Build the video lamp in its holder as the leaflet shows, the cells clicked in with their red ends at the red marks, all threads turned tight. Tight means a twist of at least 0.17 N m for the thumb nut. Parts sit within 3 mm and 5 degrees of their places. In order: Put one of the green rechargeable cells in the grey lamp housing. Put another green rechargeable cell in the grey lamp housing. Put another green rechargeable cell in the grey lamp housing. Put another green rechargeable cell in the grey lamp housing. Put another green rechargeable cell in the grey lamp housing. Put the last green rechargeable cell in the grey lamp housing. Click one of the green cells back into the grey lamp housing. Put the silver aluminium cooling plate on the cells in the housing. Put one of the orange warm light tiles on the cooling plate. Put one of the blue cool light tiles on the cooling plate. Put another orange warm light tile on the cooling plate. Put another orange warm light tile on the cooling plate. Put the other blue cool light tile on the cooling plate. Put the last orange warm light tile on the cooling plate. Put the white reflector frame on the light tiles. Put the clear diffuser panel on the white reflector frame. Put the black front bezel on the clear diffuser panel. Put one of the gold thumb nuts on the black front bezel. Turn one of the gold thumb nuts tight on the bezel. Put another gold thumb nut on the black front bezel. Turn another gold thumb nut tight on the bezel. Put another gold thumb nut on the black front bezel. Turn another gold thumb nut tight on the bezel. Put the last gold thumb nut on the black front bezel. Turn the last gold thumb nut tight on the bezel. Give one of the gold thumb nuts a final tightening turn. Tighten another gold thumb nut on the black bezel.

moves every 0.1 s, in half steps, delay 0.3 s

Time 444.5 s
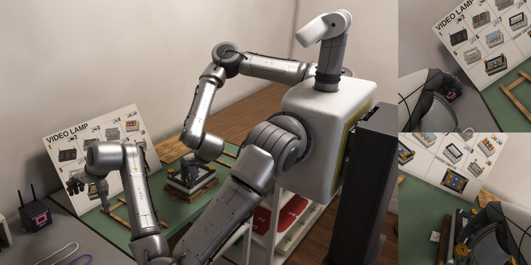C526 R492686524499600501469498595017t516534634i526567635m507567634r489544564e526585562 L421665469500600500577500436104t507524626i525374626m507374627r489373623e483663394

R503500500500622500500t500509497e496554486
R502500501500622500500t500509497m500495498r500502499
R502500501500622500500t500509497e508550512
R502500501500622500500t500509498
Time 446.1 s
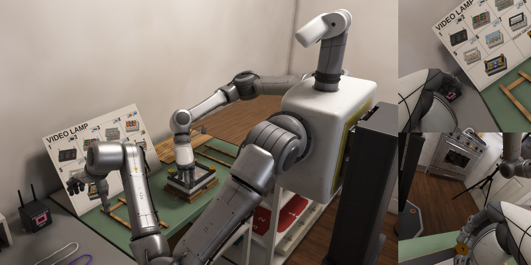C526 R492687524501600499488500401016t516534633i526567635m507567634r489547560e556615600 L421665469500600501577500436104t507524626i525374626m507374627r489373623e484663393

Rt500509498
Rt500509498
Rt499509497
R503498500500496500500t500507498i499496499m500496498
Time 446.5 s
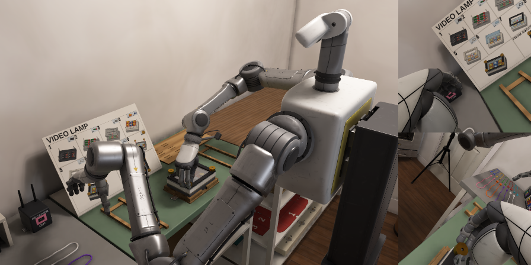C526 R492687524500600498456498410016t516534634i526568635m507567635r489547560e559609605 L421665469500600501577500436104t507524626i525374626m507374627r489373623e484663393

R503496500500476500500t500502500i500498500m500499500
R503492500502448501500t500499500i500501500m500501500
R503486500502416501500
R500482500500392500500t500499500
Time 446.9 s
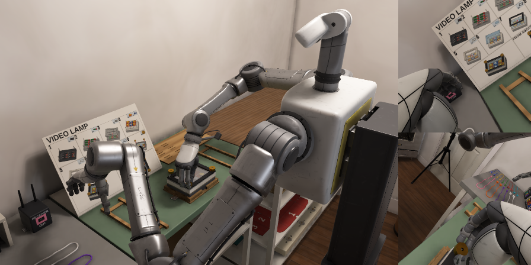C526 R492686524500600498463498407017t516534634i526568635m507567635r489547560e559611604 L421665469500600500577500436104t507524626i525374626m507374627r489373623e484663393

R500484497500380500500t500499500i500501500m500500499
R501490496500378500500t500497500i500503500m500503500
R501496496501378498500t499497500r500498505
R503498497503378500500t499497500m500503501r500497507
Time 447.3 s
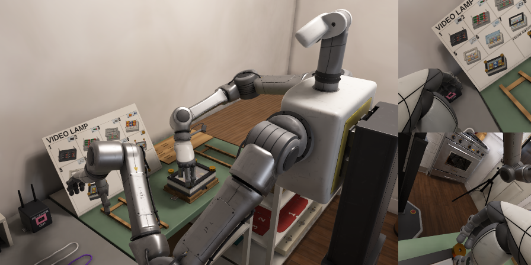C526 R492684524500600498534498406020t516533634i526569635m507568634r489547560e548616593 L421665470500600500577500436104t507524626i525374626m507374627r489373623e484663393

R504498498504378501500r500497507
R504498498504378501500r500499505
R504498498504378501500r500500504
R503498500504378501500
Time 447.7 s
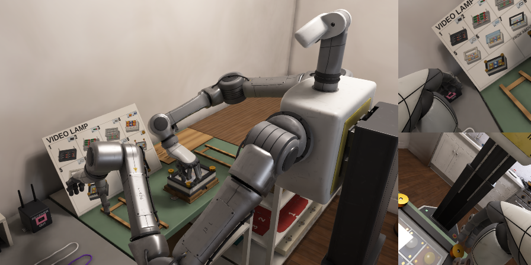C526 R492684524501600498595498468026t515529634i526572635m507572635r489544567e533611574 L421665469500600500577500436104t507524626i525374626m507374627r489373623e484663393

R503496500504378501500
R504496501504378501500
R504498501503378503500
R504498501502376501500
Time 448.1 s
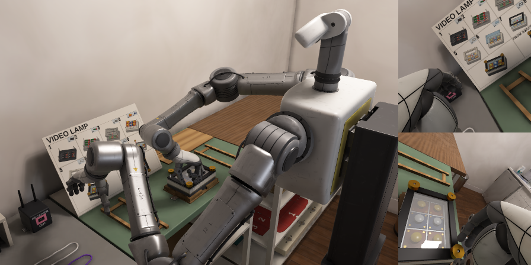C526 R492684523502600500584499554027t515529634i526572635m507572635r489544571e525601561 L421665469500600500577500436104t507524626i525374626m507374627r489373623e484663394

R503498503502378501500
R503496503502380501500
R504496501500380500500
R506498502500380500500
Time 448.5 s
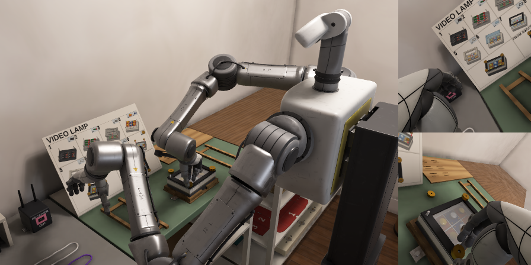C526 R492684523500600502510498600027t515529634i526572635m507572635r489544571e524588559 L421665469500600501577500436104t507524626i525374626m507374627r489373623e483663394

R506498502500380500500
R503498503500380500500e536444551
R503502503499380502500
R503506503499384502500e540460552
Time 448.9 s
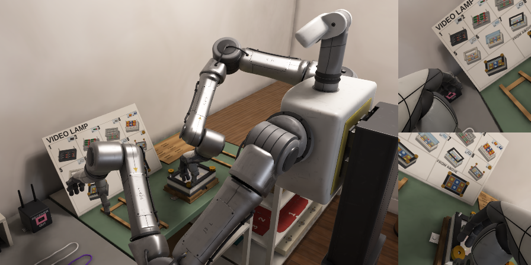C526 R492684524499600501428498570027t515529634i526572635m507572635r489544571e529575566 L421665469500600501577500436104t507524626i525374626m507374627r489373623e483663394

R503508503497404500500
R503506503498430499500
R502504504497464500500
R500500503499490502500
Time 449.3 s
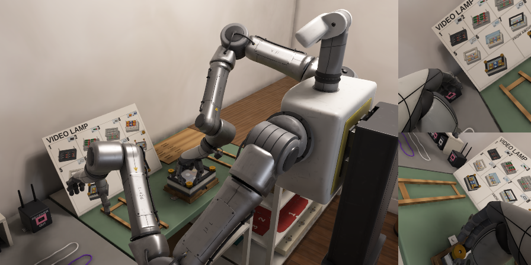C526 R493685524498600500400498495027t515529634i526572635m507572635r489544571e536566575 L421665470500600501577500436104t507524626i525374626m507374627r489373623e484663394

hold
hold
R503500500t500501500i500499500m500498500
R503502500t501504500i500496500m500495500
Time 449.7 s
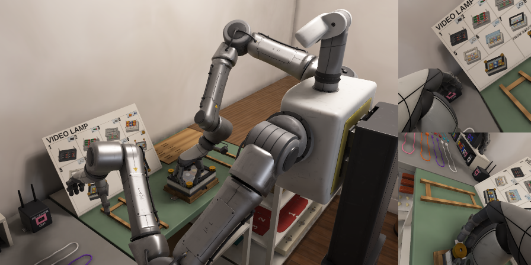C526 R492686524498600500402498478027t515529634i526572635m507572635r489544571e538565577 L421665469500600500577500436104t507524626i525374626m507374627r489373623e484663393

R503504500m500495500
R503502500500504500500t501504500i500496500m500495500
R503500500500524500500t500503500i500496500
R503500500500550500500t500503499i499499499m500499499e485522487
R504500498500584500500t501509497i499497499m500496498r500500498
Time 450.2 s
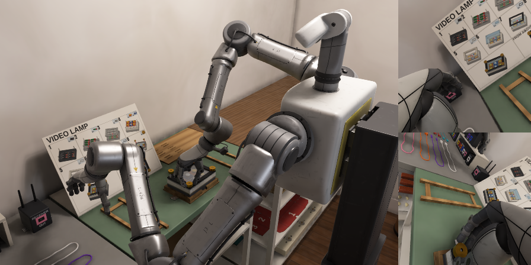C526 R492686524498600500402498479020t516532634i526569635m507568635r489544571e537566577 L421665469500600500577500436104t507524626i525374626m507374627r489373623e484663394

R503500497500610500500t501516495i499494498m499493497r500500497e461548454
R503500497500620500500t501516495r500500497
R501498496502622501500t501516496i499492498r500500497
R503498497503622500500t501515496r500500497
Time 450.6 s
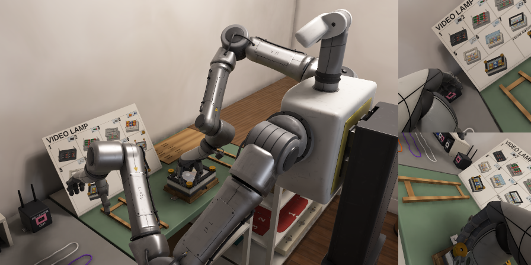C526 R493687524498600500403499525017t516533634i525568635m507566635r489544570e532573572 L421665470500600500577500436104t507524626i525374626m507374627r489373623e483663394

R501500498501622498500t501515496r500500497
R500500497500624500500t501515495r500501497
R500500497500624500500t501515495r500501497
R500498500500622500500t501515495r500501497
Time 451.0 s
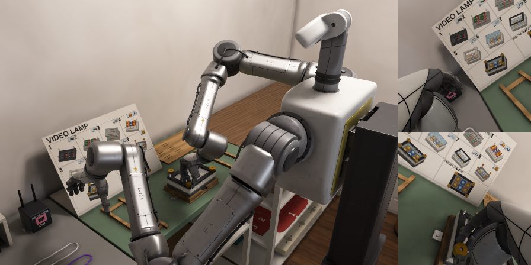C526 R493687524499600501458498591015t516534634i526567635m506565635r489544566e526586562 L421665469500600500577500436104t507524626i525374626m507374627r489373623e483663394

R500500500500622500500t500515495r500501497e497548487
R499500502500622500500t500515495
R499498502500622500500t500515495r500501499e508548512
R502498504500622500500t500514495
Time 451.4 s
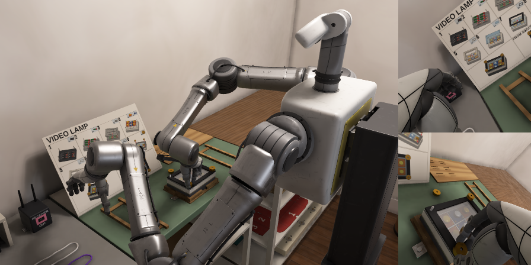C526 R492687523501600501545498589015t516534634i526567635m506565635r489545562e524599559 L421665469500600500577500436104t507524626i525374626m507374627r489373623e483663394

R502500504500622500500t500515495
R502500504499622502500t500515495
R503498505499624502500t500515496
R503498505499624502500t500515496
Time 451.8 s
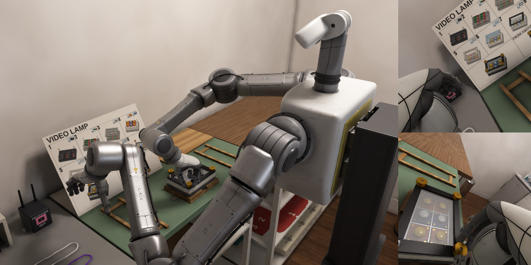C526 R492687523502600501598498521015t516534634i526567635m506565635r489546560e527609565 L421665469500600500577500436104t507524626i525374626m507374627r489373623e483663394

R503500505499622502500t500515496
R503500505499624502500t500515495
R503498505499624502500t500515495
R505498504499624502500t500515495
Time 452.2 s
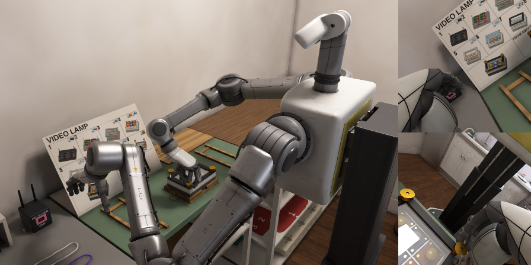C526 R492687524501600500578499437015t516534634i526567635m506565635r489546560e539616583 L421665470500600501577500436104t507524626i525374626m507374627r489373623e483663394

R506498502497620500500t499515495
R506498502496598502500t499515495
R504498501497572503500t499515495i498492497
R506498500497540503500t499515495
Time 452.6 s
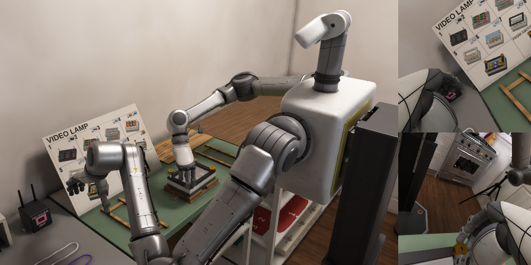C526 R492687524501600500499500400015t516534634i526567635m506565635r489546560e555615600 L421665470500600501577500436104t507524626i525374626m507374627r489373623e483663393

Rt499515495
Rt499515495
Rt499515495
R503496500500496500500t499511497i499494499m500496499
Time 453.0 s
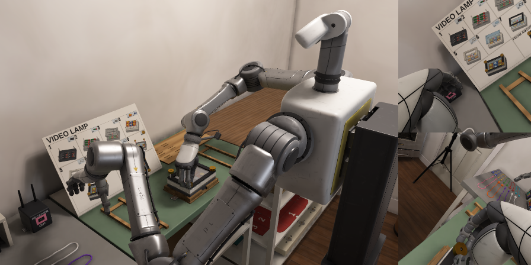C526 R492687524499600498457498410016t516534634i525567635m506565635r489546560e559609605 L421665469500600501577500436104t507524626i525374626m507374627r489373623e483663393

R503494500500478500500t500504499i500498499m500499499
R503492500500452500500t500499500i500500499m500500499
R501486498500420500500i500500499m500501500
R500480500500396500500t500499500i499500500
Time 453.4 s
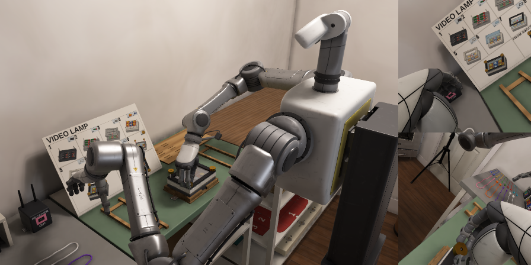C526 R492686524500600498460498408016t516534634i526568635m506565635r489546560e559611604 L421665470500600500577500436104t507524626i525374626m507374627r489373623e483663393

R501486498500386500500t500499500i499500500m500501500
R500492497502384501500t499496500i500504500m500506500r500499504
R500496497503384500500r500497507
R501496498503384500500r500497507
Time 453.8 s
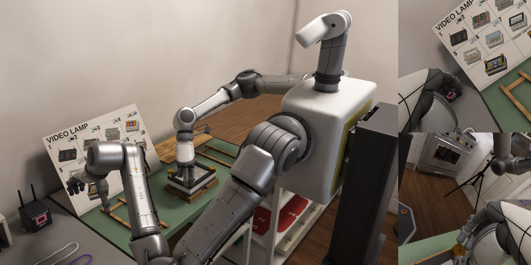C526 R492684524500600498521498402018t516533634i525569635m506566635r489546560e549616594 L421665470500600500577500436104t507524626i525374626m507374627r489373623e483663393

R504498498503382500500m501502500r500499506
R504498498504382501500r500500504
R503498500504384501500i500500501
R503498500504384501500
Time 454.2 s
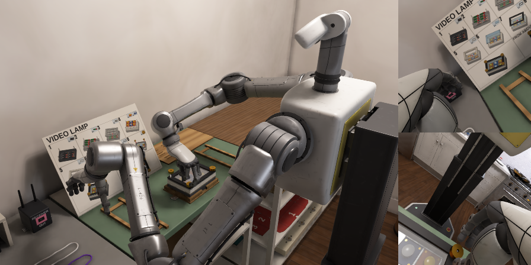C526 R492683524501600497587497452026t515529634i525572635m506572635r489543568e533612575 L421665469500600500577500436104t507524626i525374626m507374627r489373623e483663394

R503498500504384501500r500500501
R504498501503384503500
R504498501503382503500
R503498503502382501500
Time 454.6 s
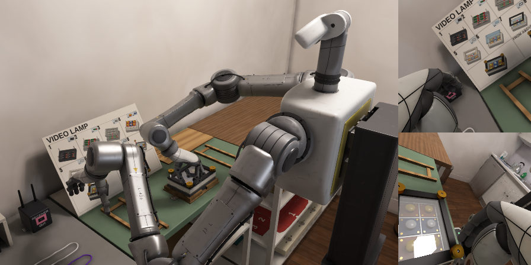C526 R492683523502600499594498535027t515529634i526573636m507573635r489543571e526603562 L421665469500600500577500436104t507524626i525374626m507374627r489373623e483663394

R503498503502384501500
R505498504502384501500
R506502502502384501500
R504506501500388500500
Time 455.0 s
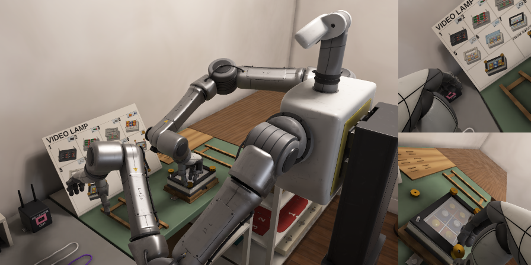C526 R492683523501600501535499594027t515529634i526572636m507573635r489543571e524591559 L421665469500600500577500436104t507524626i525374626m507374627r489373623e483663394

R504508501500408500500
R504506501500434500500
R503504500500466500500
hold
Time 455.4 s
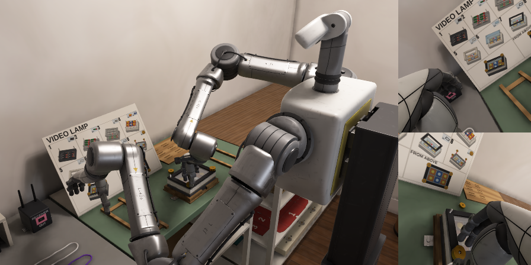C526 R492685524499600501454498589027t515529634i526572636m507573635r489543571e527580563 L421665469500600501577500436104t507524626i525374626m507374627r489373623e483663394

R503498500
hold
hold
hold
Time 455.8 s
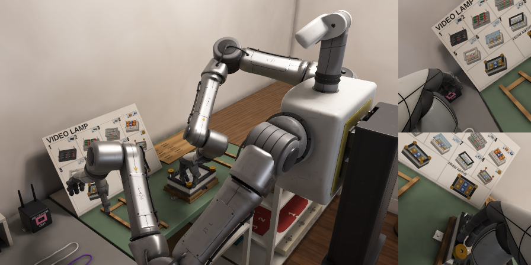C526 R492686524499600501435498576027t515529634i526572636m507573635r489543571e528578564 L421665469500600501577500436104t507524626i525374626m507374627r489373623e483663394

hold
R503498503
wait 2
R503498500
hold
Rt500502501i500496500m500497501
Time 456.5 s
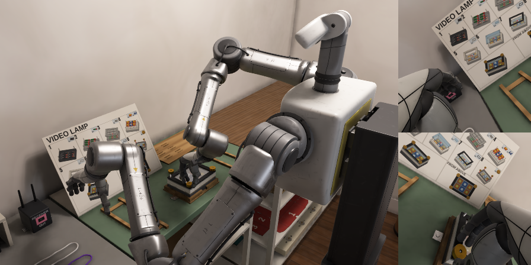C526 R493686524499600501436498576027t515529634i526572636m507573635r489543571e528578565 L421665469500600500577500436104t507524626i525374626m507374627r489373623e483663394

R504500498t501505501i500494500m500494501
R506502500t501506500i500494500m500494500
R506504500t501506500i500494500m500494500
Rt501506498i499496498m500497498
R503502500t502519494i498489496m499491496r500500497
R503502500500506500500t503531487i497484493m499486493
